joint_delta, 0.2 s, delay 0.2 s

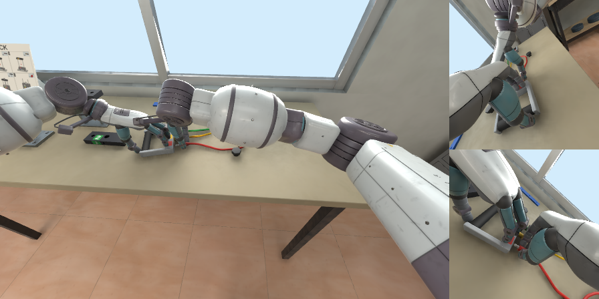R joints 108 19 -77 108 40 -90 70, 719 140 26, 1 0 -100, 98 20 1, 8, tips 21 43 153, 29 72 154, 6 71 155. L joints 113 67 -83 104 123 -54 -57, 696 249 34, 6 -19 -98, -18 96 -20, 83, tips 21 -6 153, 30 -110 155, 6 -109 154. Torso joints 289. Base. Camera 253 -3 441, 71 -2 -70, -3 -100 0

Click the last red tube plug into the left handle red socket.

R504487495490497494513492t503529488i500483493m501489495 L508485480495460485530501t500500500i500500499m499498504 T498 B500500500
